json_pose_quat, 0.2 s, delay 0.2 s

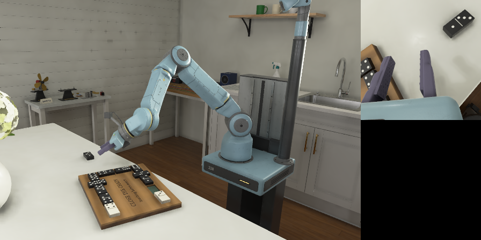R 648 -207 74, 62 -54 -57, -66 -75 -1, 41. Base. Camera 1201 719 488, -69 -67 -27, -70 72 3
{"arm": {"position": [0.648, -0.207, 0.074], "rotation": [0.161, 0.829, -0.317, 0.432], "gripper": 0.041}, "base": [0.000, 0.000, 0.000]}

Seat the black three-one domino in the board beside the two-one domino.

{"arm": {"position": [0.645, -0.252, 0.069], "rotation": [0.265, 0.721, -0.518, 0.376]}}
